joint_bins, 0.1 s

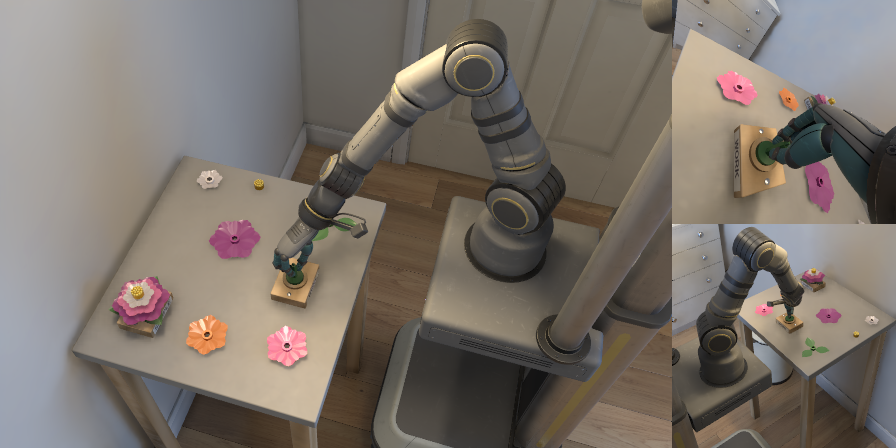R joints 21 23 28 130 87 17 -128, 428 129 61, 2 4 -100, 66 75 4, 3, tips 12 30 104, 18 47 106, 3 45 105. Torso joints 524. Base. Camera 164 755 1131, 17 -57 -81, -96 -29 0

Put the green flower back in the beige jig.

128 127 128 128 127 128 129 4 129 126 128 128 129 128 128 128 128 128 128 128 128
